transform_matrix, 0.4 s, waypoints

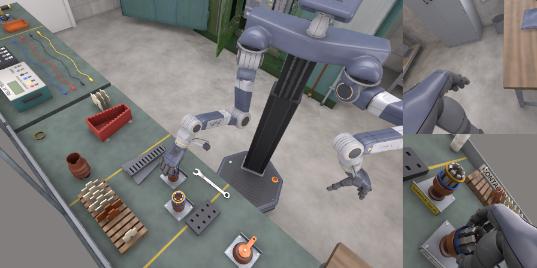R 518 -355 88, 1 -13 -99, 99 -15 3, 53, tips 15 13 124, 21 81 125, 4 82 125, -12 75 122, -28 77 109. L 410 308 250, 11 -5 -99, 23 -97 7, 96, tips 15 12 123, 21 -106 124, 4 -106 125, -13 -107 122, -28 -104 102. Base. Camera 1002 -67 1051, -59 -21 -78, -40 91 6
right matrix: 0.152 0.988 0.010 0.518 0.981 -0.150 -0.125 -0.355 -0.122 0.029 -0.992 0.088; gripper: 0.053; thumb: 0.015 0.013 0.124; index: 0.021 0.081 0.125; middle: 0.004 0.082 0.125; ring: -0.012 0.075 0.122; little: -0.028 0.077 0.109
left matrix: 0.968 0.228 0.106 0.410 0.234 -0.971 -0.049 0.308 0.091 0.072 -0.993 0.250; gripper: 0.096; thumb: 0.015 0.012 0.123; index: 0.021 -0.106 0.124; middle: 0.004 -0.106 0.125; ring: -0.013 -0.107 0.122; little: -0.028 -0.104 0.102
base: 0.000 0.000 0.000

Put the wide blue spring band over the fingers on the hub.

right matrix: 0.152 0.988 0.011 0.518 0.981 -0.150 -0.126 -0.354 -0.123 0.030 -0.992 0.088; gripper: 0.060; thumb: 0.015 0.009 0.124; index: 0.021 0.086 0.126; middle: 0.004 0.086 0.126; ring: -0.013 0.079 0.122; little: -0.028 0.082 0.109
left matrix: 0.968 0.229 0.106 0.410 0.235 -0.971 -0.048 0.308 0.092 0.071 -0.993 0.250
